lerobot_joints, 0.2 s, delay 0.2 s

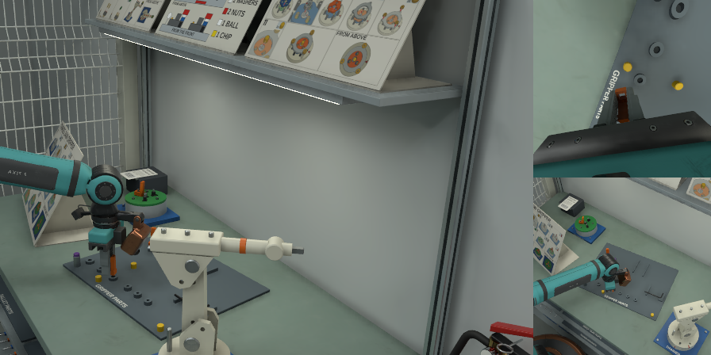R joints 38 -9 114 0 75 26, 450 -304 59, 0 0 -100, 90 44 0, 17. Base. Camera -455 -1405 797, 78 54 -33, 58 -81 4
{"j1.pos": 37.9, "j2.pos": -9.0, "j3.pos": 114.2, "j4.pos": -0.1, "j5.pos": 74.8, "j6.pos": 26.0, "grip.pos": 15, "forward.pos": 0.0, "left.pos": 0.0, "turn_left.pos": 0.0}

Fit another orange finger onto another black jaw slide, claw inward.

{"j1.pos": 26.7, "j2.pos": -5.4, "j3.pos": 107.4, "j4.pos": 0.0, "j5.pos": 77.8, "j6.pos": 15.4, "grip.pos": 0, "forward.pos": 0.1, "left.pos": 0.1, "turn_left.pos": 0.0}
